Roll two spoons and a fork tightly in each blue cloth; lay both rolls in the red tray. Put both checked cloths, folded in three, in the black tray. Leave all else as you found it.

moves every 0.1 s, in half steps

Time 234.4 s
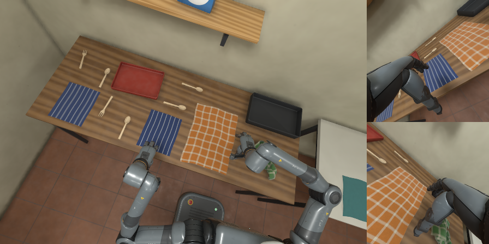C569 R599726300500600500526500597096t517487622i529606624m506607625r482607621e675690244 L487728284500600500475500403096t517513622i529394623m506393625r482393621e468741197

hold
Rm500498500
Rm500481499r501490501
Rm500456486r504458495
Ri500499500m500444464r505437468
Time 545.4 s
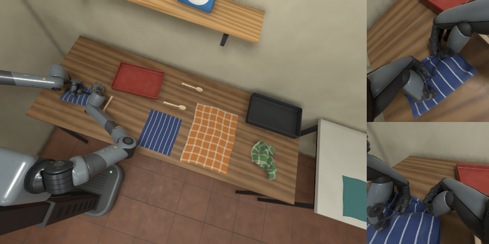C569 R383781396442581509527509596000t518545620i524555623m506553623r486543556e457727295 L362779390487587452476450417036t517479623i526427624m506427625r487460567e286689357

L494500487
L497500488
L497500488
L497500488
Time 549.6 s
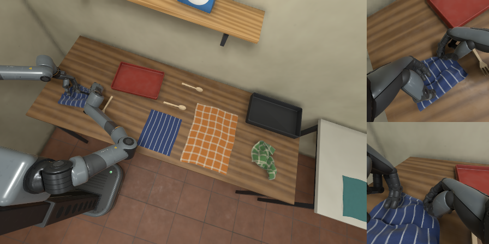C569 R383778395442581509527509596000t518545621i524555623m506553623r486543556e458726294 L359767389504579439478441422036t517479623i526427624m506427625r487460567e277684354

L500498500
hold
hold
hold
R500500496 B501500500
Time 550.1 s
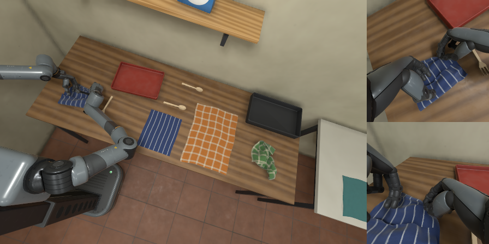C569 R383778395442581509527509596000t518545621i524555623m506553623r486543556e458726294 L359767389504579439478441422036t517479623i526427624m506427625r487460567e277684354

R497500492 B503500500
R498500489 B506500500
R497500488 B508500500
R497500483 B510500500
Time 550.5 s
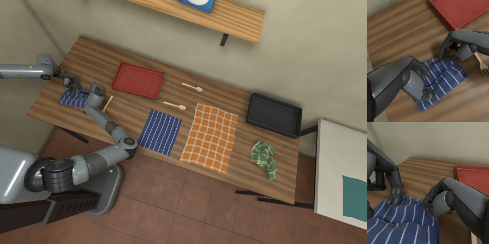C569 R383778394442581509527508596000t518545620i524555623m506553623r486543556e459726295 L359767391504579439478441422036t517479623i526427624m506427625r487460567e278684356

R495502477 B511500500
R493502474 B513500500
R492500472 B514500500
R494500471e512504485 B515500500
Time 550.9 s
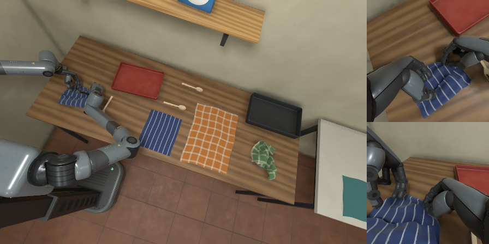C569 R383778394442581510527508596000t518545621i524555623m506553623r486543556e462728296 L360767395504579439478441422036t517479623i526427624m506427625r487460567e279684361

R494500471 B516500500
R493500469 B516500500
R491500470 B516500500
R491500470 B515500500
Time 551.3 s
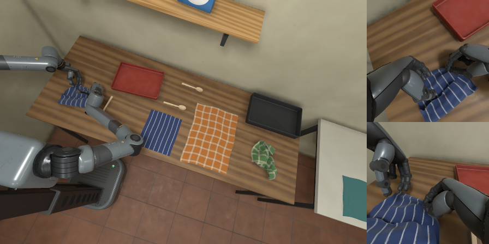C569 R383778395442581509527509596000t518545621i524555623m506553623r486543556e465729299 L362767403504579439478441422036t517479623i526427624m506427625r487460567e280685368

R495500473 B514500500
R496500474 B513500500
R495500477 B511500500
R493500481 B509500500
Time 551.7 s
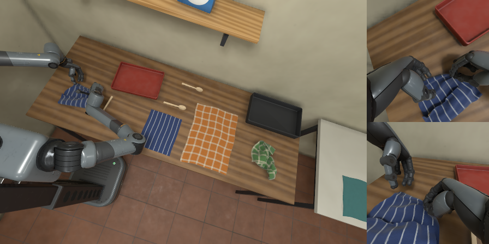C569 R383778395442581509527509596000t518545621i524555623m506553623r486543556e467730301 L364767409504579439478441422036t517479623i526427624m506427625r487460567e282685373

R496500486 B508500500
R497498488 B506500500
hold
hold
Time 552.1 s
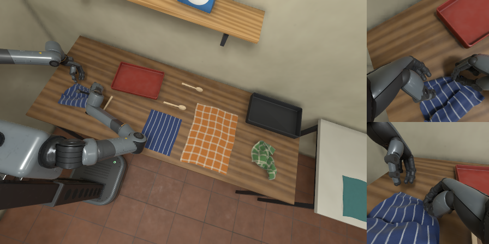C569 R383778395442581509527509596000t518545621i524555623m506553623r486543556e468731302 L364767411504579439478441423036t517479623i526427624m506427625r487460567e282685376

hold
hold
hold
hold
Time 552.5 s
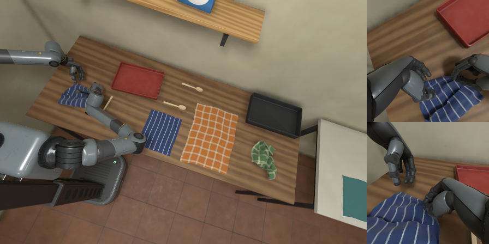C569 R383778395442581509527509596000t518545621i524555623m506553623r486543556e468731302 L364767411504579439478441422036t517479623i526427624m506427625r487460567e282685376

R499498498502500499500 L503500501497498499500t500505500i500496500m500495500
R500496496504500500500 L506500501494498499500i500495500
R499494494508500497500 L509502504493496497500
R497492492510500496500 L512504504491496496500
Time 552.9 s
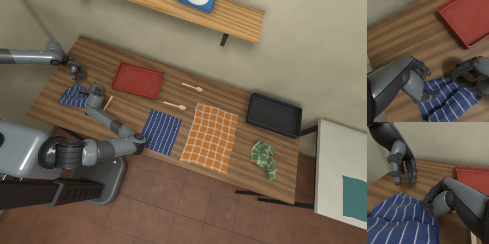C569 R383777394443581512527505596000t518545621i524555623m506553623r486543556e468732301 L365767411506577436478439424045t517484623i526422624m506422625r487460567e284686376

R497492492511500498500 L513504506491494496500
R497492492511500498500 L513504506491494496500
R497492492509500499500 L512504504488494496500
R497490492508500497500 L512504504488494496500
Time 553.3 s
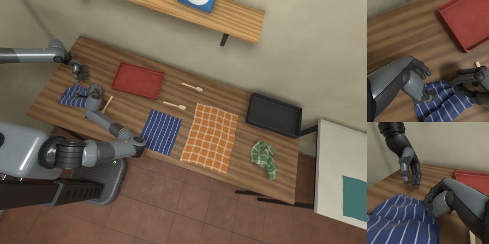C569 R382775393444581518527498596000t518545621i524555623m506553623r486543556e467734297 L368768412511571431480433428046t517484623i526422624m506422625r487460567e287688377

R499492494508500497500 L512502504491496496500
R499494494508500497500 L509502506493496497500
R498496497506500499500 L507502503
R498496497504500500500 L504500502497498499500
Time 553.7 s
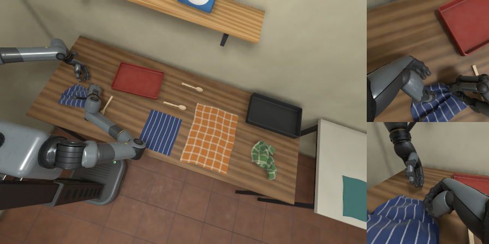C569 R382774392445581522527492596000t518545621i524555623m506553623r486543556e467735295 L371768413514567427480430431046t517484623i526422624m506422625r487460567e289690378

hold
hold
L502500499
hold
Lt500503500i500498500m500498500
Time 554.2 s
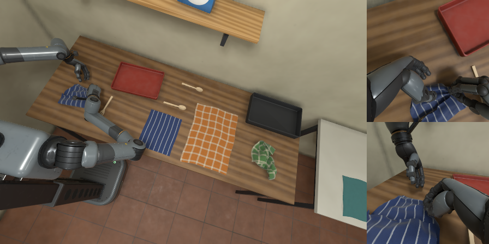C569 R382774391445581523527491596000t518545621i524555623m506553623r486543556e467735294 L371768413515566427481429432046t517484623i526422624m506422625r487460567e290690378

L501502497t500505500i500495500m500495500
R501498497 L503504493499502503500t500505500
R499498494502500499500 L504508491498504504500
R499496494 L504508488499504506500
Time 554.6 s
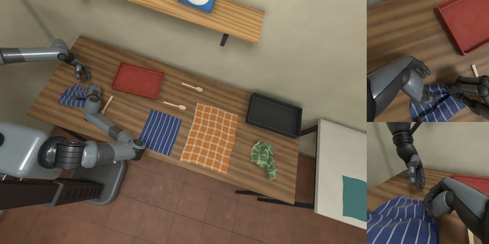C569 R382773391446581523527491596000t518545621i524555623m506553623r486543556e467735294 L371769412513566426481429433055t517489623i527417624m506418625r487460567e291691378

R497496495 L506510487499504506500
R499496494502500499500 L506510487500506504500
R497498492 L504510488500506504500
R497496492503500501500 L506510487499504506500
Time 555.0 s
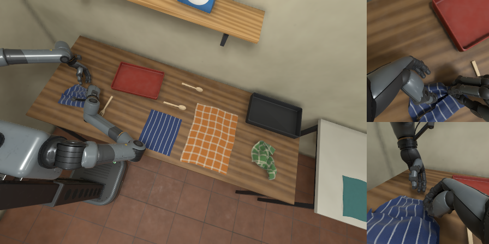C569 R382773390446581524527490596000t518545621i524555623m506553623r486543556e467736293 L372771409507566426481428434055t517489623i527417624m506417625r487460567e293691378

R496496493503500501500 L506510487499504506500
R499496494 L506510487499506506500
R499496494502500499500 L506510487499506506500
R499496494 L503510486499504506500
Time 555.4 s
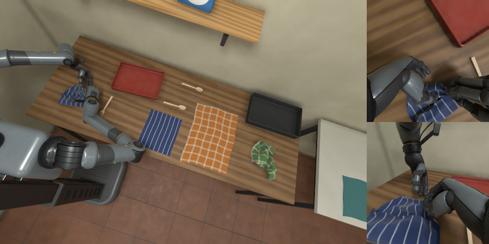C569 R381772388446580525527488595000t518545620i524555623m506553623r486543556e467736291 L373773406502566425481426435056t517489623i527417624m506417625r487460567e296692379

R496496493502500499500 L500510486499502503500
R496496493 L499508487
R496496493 L497508488
R497498495503500501500 L498506489
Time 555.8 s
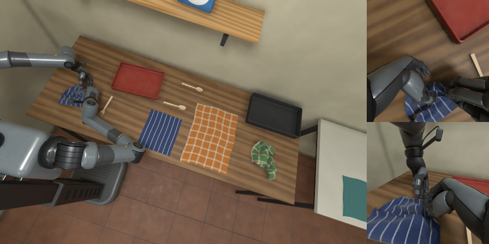C569 R380771387447580526527487595000t518545621i524555623m506553623r486543556e467736291 L373775404500565424482426436056t517489623i527417624m506417625r487460567e295693379

L497504492
R501498497 L500502496
L499502498
hold
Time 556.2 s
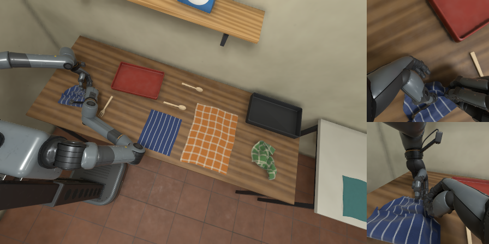C569 R380771386446580527527486595000t518545621i524555623m506553623r486543556e466737290 L373776402500566424482426436055t517489623i527417624m506418625r487460567e295693379

hold
L501502497m500499500
L502502492
L502502487
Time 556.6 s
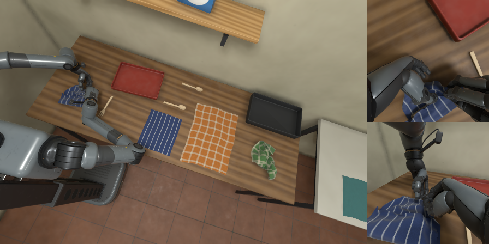C569 R380771386446580527527486595000t518545621i524555623m506553623r486543556e466737290 L373776402500566425482426435056t517490623i527417624m506418625r487460567e294693379

L500502486
L498502482m500498500e496492500
L498502482
L496502482
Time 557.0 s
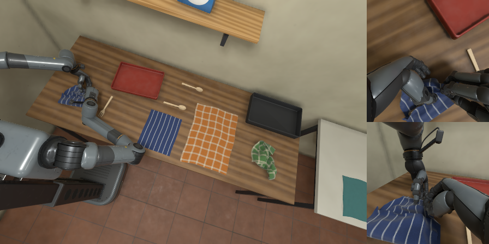C569 R380771386446580527527486595000t518545621i524555623m506553623r486543556e466737290 L373776398500566425482426435056t517490623i527417624m506417624r487460567e293692378

L496502482
L496504482
L497504483
L496502482
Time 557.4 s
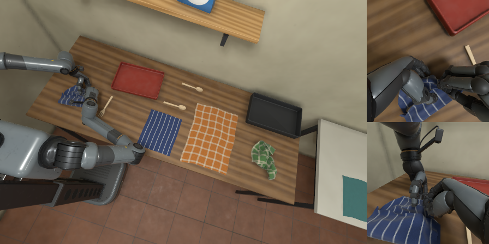C569 R380771386446580527527486595000t518545621i524555623m506553623r486543556e466737290 L372776395500566425482426435056t517490623i527417624m506417624r487460567e291691378

L496502482
L497502483
L497502488
L496504490
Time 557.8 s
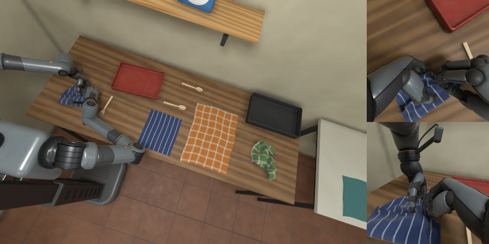C569 R380771386446580527527486595000t518545621i524555623m506553623r486543556e466737290 L372776392500566425481426435056t517490623i527417624m506417624r487460567e289691378

L497504492
hold
hold
hold
L497500495494500501500
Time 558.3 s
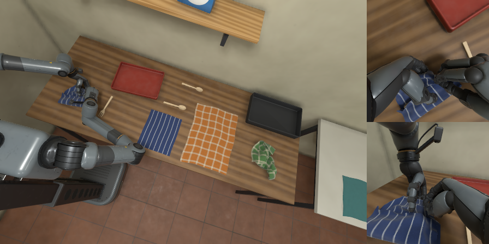C569 R380771386446580527527486595000t518545621i524555623m506553623r486543556e466737290 L372776392500566425481426435056t517490623i527417624m506417624r487460567e289691377

L495498492492500503500m500498501
L494494490489500502500
L491490489488500503500
L490486492486498504500
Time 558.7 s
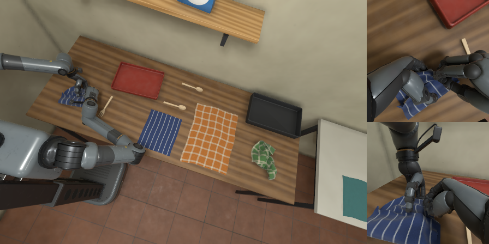C569 R380771386446580527527486595000t518545621i524555623m506553623r486543556e466737290 L370775390500562421482422439057t517490623i527417624m506415625r487460567e289691377

L491484496487498501500m500501499
L489484497488498500500
L489484497489498502500
L487486498491498501500m500501500
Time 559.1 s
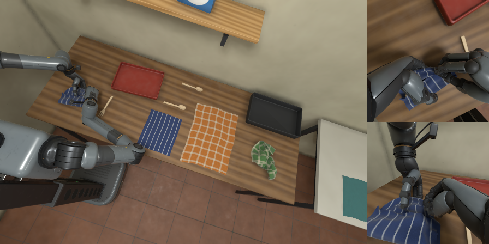C569 R380771386446580527527486595000t518545621i524555623m506553623r486543556e466737290 L368771389500553415485416447056t517490623i527417624m506416624r487460567e288691377

L487488501493498500500
L484490501
L482490502497498499500
L481490500496498500500
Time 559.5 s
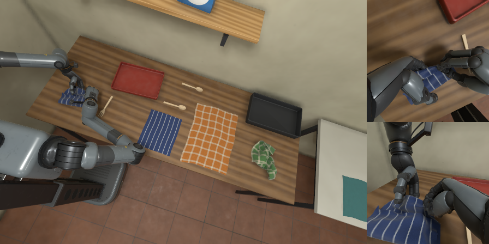C569 R380771386446580527527486595000t518545621i524555623m506553623r486543556e466737290 L365769389501551414485415450056t517490623i527417624m506417624r487460567e285690376

L482492502
L480492503498500501500
L482492502498500501500
L482494502
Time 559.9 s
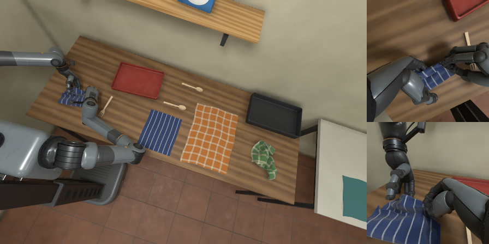C569 R380771386446580527527486595000t518545621i524555623m506553623r486543556e466737290 L361767389502549413486414452056t517490623i527417624m506417625r487460567e283689376

L480494503
L479494501
L481494500e488488496
L482496502
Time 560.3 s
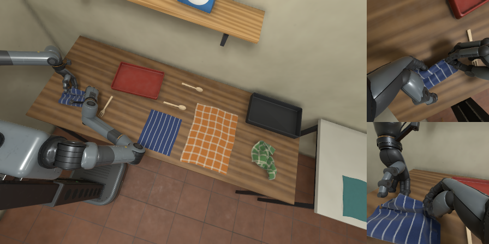C569 R380771386446580527527486595000t518545621i524555623m506553623r486543556e466737290 L356766390502548412486413452056t517490623i527417624m506417625r487460567e280687374

R500500500 L487496501
L491498501
L494498501
hold
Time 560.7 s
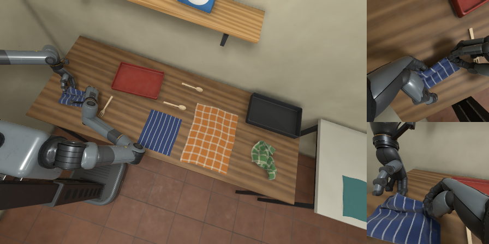C569 R380771387446580527527486595000t518545621i524555623m506553623r486543556e466737290 L354765390502548413486413452056t517490623i527417624m506417625r487460567e278686374

hold
L499500498
hold
L500500500t500497500i500503500m500503500
L500502500502500499500t500495500i499505500m500505500
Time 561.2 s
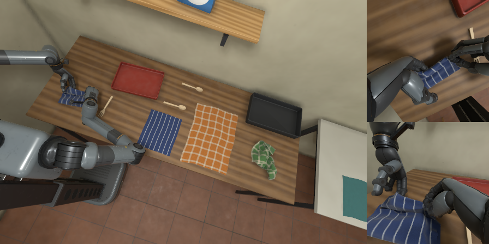C569 R380771386446580527527486595000t518545621i524555623m506553623r486543556e466737290 L354765390502548413486413452055t517489623i527417624m506418625r487460567e278686374

L498504501t500495500m500505500
L498504501503500498500t500495500i500505500m500505500
L499504503504500500500t500496500i500505500m500505500
L501504502504500500500t500496500m500505500
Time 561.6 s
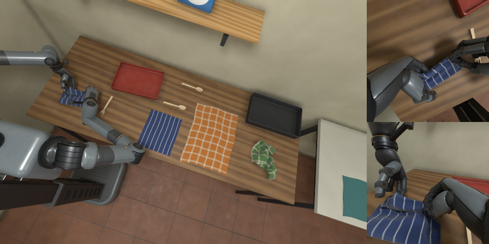C569 R380771386446580527527486595000t518545621i524555623m506553623r486543556e466737290 L354766391502551414486415450042t517483623i526425624m506425625r487460567e277686373

L500504500t500496500i500504500m500505500
L498504501503500498500t500496500i500504500m500505500
L498504501t500496500i500504500m500505500
L498504501504500500500t500496500i500504500m500505500
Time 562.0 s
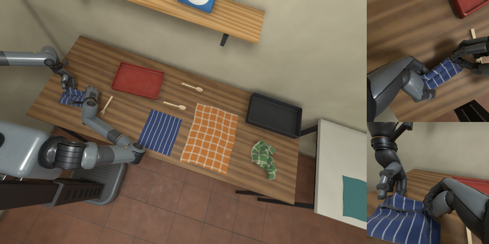C569 R380771387446580527527486595000t518545621i524555623m506553623r486543556e466737290 L354767391503553415485416448032t517478623i526429624m506431625r487460567e277686373

L498504501504500500500t500496500i500504500m500505500
L499504503504500500500t500496500i500504500m500505500
L499504503503500498500t500496500i500504500m500505500
L498504501503500498500t500496500i500504500m500505500
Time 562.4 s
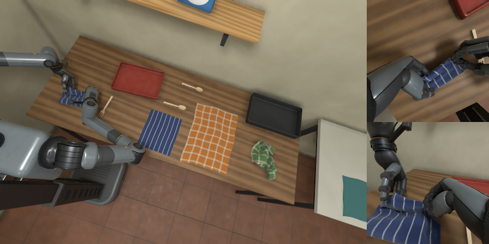C569 R380771387446580527527486595000t518545621i524555623m506553623r486543556e466737290 L353768391503555417484418445022t517474624i525434624m506437625r487460567e276686373

L498504501t500496500i500504500m500505500
L498504501504498500500t500496500i500504500m500505500
L501504502t500496500i500504500m500505500
L501504502504500500500t500495500i500504500m500505500
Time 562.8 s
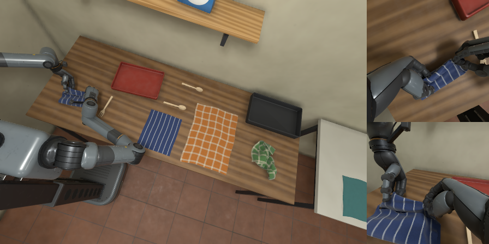C569 R380771386446580527527486595000t518545621i524555623m506553623r486543556e466737290 L353769392504557418484419443012t517469624i525439624m506443625r487460567e275686372

L499504503t500495500i500504500m500505500
L498504501503500498500t500495500i500504500m500505500
L498504501503500498500t500495500i500504500m500506500
L498502501t500495500i500505500m500506500
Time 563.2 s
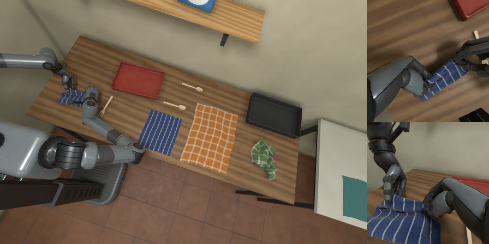C569 R380771387446580527527486595000t518545621i524555623m506553623r486543556e466737290 L353770392504559420483421441000t517463624i524444625m506449625r487460567e274687372

Lt500495500i500505500
Lt500495500i500505500
Lt500494500i500505500
Lt500493500i499506499
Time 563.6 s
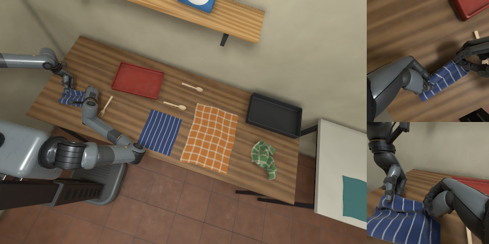C569 R380771387446580527527486595000t518545621i524555623m506553623r486543556e466737290 L353770392504559420483421441000t517462625i524447625m506451626r487460567e274687372

Lt500495499i500503499m500503498
Lt501488496i499507498m500506497r500500499
Lt501481493i499510496m500508495r500500497
Lt502477492i499511496m500509495
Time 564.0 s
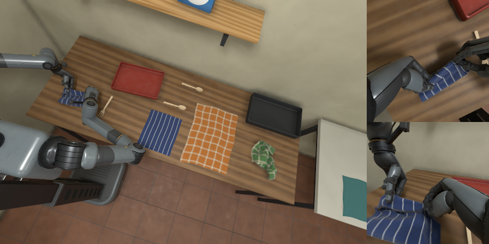C569 R380771387446580527527486595000t518545621i524555623m506553623r486543556e466737290 L353770392504559420483421441000t517462625i524448625m506452625r487460565e274687372

Lr500500497
Lt502478492r500500497
Lr500500497
Lr500500497
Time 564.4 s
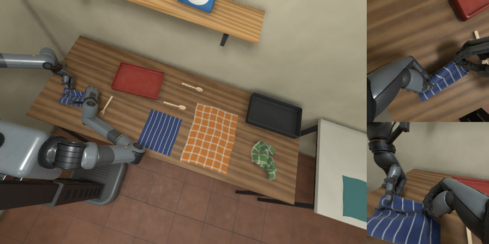C569 R380771386446580527527486595000t518545621i524555623m506553623r486543556e466737290 L353770392504559420483421441000t517462625i524449625m506452625r487460561e274687372

Lr500500497
hold
R500502504496500500500 L500500500502498499500r500499498
R503504508490500499500e506486522 L498498501505498497500r500499498
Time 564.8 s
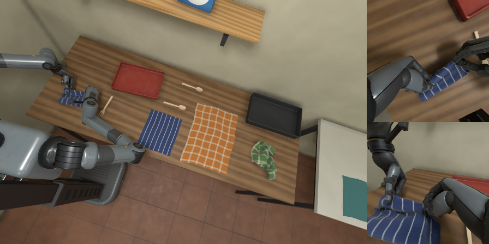C569 R380771387446580525527488595000t518545621i524555623m506553623r486543556e467737290 L353770392505560420483422440000t517462625i524449625m506452625r487459558e274687372

R503508512487500498500e507482531 L499498503506496494500
R504510514485500498500 L499498503506496494500r500499499
R502510515481500500500 L499498503507496493500
R504508514481500500500 L498498504507494493500r500499499
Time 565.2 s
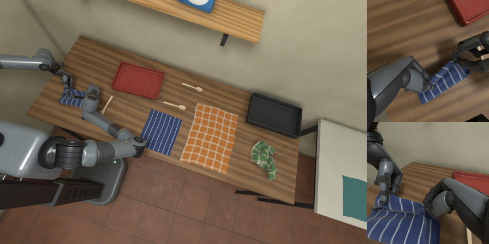C569 R381773390446583515527500596000t518545620i524555623m506553623r486543556e468733297 L353770393510564424481426436000t517462625i524449625m506452625r487458557e271686370

R503508512485500498500 L498498501507494493500
R502506511487500498500 L498498501507496496500
R503504508491500501500 L498500501503498498500
R503502505494500499500 L498500501502498499500
